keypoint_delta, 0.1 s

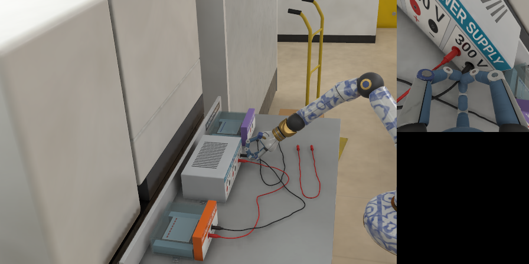R 130 1062 1777, -80 59 4, -4 -12 99, 0, tips 0 -10 133, 3 2 128, -9 6 133. Base. Camera 1109, -3 47 88, 100 7 0

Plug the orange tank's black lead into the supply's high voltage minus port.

R490500503500502482499498518t500522481i480489479m527484470 B500500500
